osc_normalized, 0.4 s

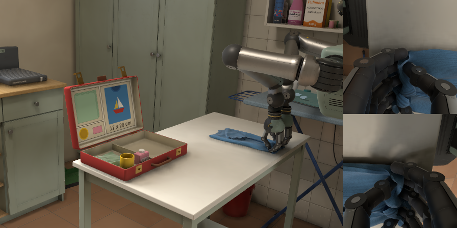R 317 -44 22, -3 7 -100, -100 -5 3, 5, tips 0 -12 145, 23 -3 144, 0 11 147, -23 2 147. L 315 45 21, -4 -7 -100, 100 6 -5, 3, tips 0 13 144, 23 1 144, 0 -8 147, -23 0 146. Base. Camera -353 1699 662, 58 -76 -28, -78 -62 6

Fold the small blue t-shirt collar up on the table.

[0.003, -0.004, 0.033, 0.000, 0.000, 0.000, 1.00, 0.000, 0.000, 0.000, 0.000, 0.000, 0.000, 0.000, 0.000, 0.000, 0.000, 0.000, 0.000, 0.000, -0.001, 0.034, -0.011, -0.010, -0.001, 1.00, 0.000, 0.000, 0.000, 0.000, 0.000, 0.000, 0.000, 0.000, 0.000, 0.000, 0.000, 0.000, 0.000, 0.000, 0.000]
